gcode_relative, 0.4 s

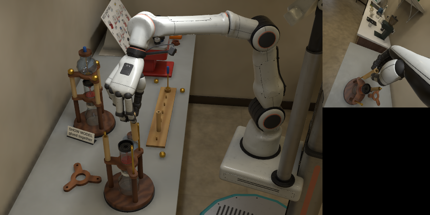R 452 391 443, -1 -2 -100, 7 100 -2, 10, tips 21 51 176, 34 83 178, 9 81 178, -14 60 79, -31 59 72. Base. Camera -57 1322 1244, 32 -74 -59, -92 -39 -1

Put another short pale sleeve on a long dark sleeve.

G91 G1 X0.4 Y10.5 Z-6.0 A0.3 B-0.2 C0.4 S0.0
